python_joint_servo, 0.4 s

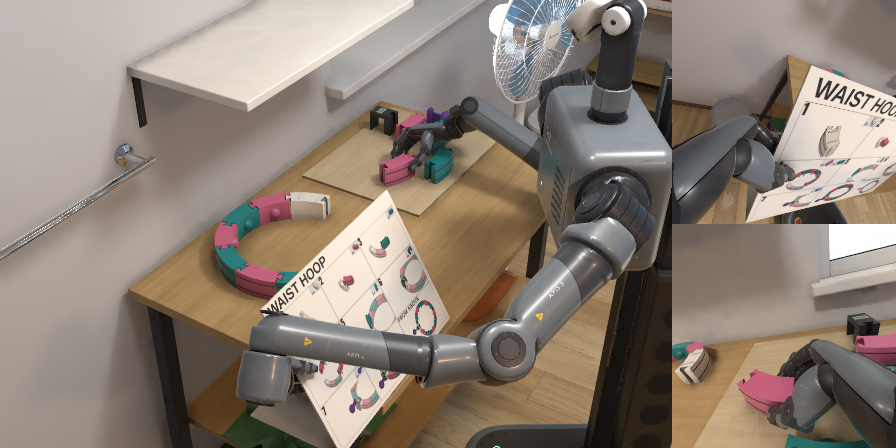R joints -25 13 47 117 66 -62 19, 362 -541 47, 53 52 -67, 70 -71 0, 34, tips 17 19 124, 26 69 125, 6 70 124, -15 69 121. L joints 45 48 -15 60 97 -104 13, 581 301 148, -67 -55 -50, -74 44 51, 0, tips 17 -39 124, 24 -52 125, 6 -53 124, -13 -54 121. Torso joints 614. Camera 510 1409 1205, 1 -82 -57, -100 0 -2
right.servo_j([-0.440, 0.233, 0.814, 2.042, 1.152, -1.089, 0.329])
right.gripper.move(0.034)
right.move_thumb(0.017, 0.019, 0.124)
right.move_index(0.026, 0.069, 0.125)
right.move_middle(0.006, 0.070, 0.124)
right.move_ring(-0.015, 0.069, 0.121)
left.servo_j([0.788, 0.833, -0.260, 1.053, 1.690, -1.811, 0.230])
left.gripper.move(0.000)
left.move_thumb(0.017, -0.039, 0.124)
left.move_index(0.024, -0.052, 0.125)
left.move_middle(0.006, -0.053, 0.124)
left.move_ring(-0.013, -0.054, 0.121)
torso.move(0.614)

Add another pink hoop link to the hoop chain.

right.servo_j([-0.449, 0.253, 0.834, 2.092, 1.154, -1.121, 0.385])
right.gripper.move(0.017)
right.move_thumb(0.020, 0.055, 0.112)
right.move_index(0.024, 0.050, 0.119)
right.move_middle(0.006, 0.059, 0.121)
right.move_ring(-0.015, 0.064, 0.120)
left.servo_j([0.788, 0.834, -0.260, 1.055, 1.691, -1.812, 0.232])
left.move_thumb(0.024, -0.071, 0.108)
left.move_index(0.022, -0.030, 0.115)
left.move_middle(0.006, -0.045, 0.120)
left.move_ring(-0.014, -0.051, 0.120)
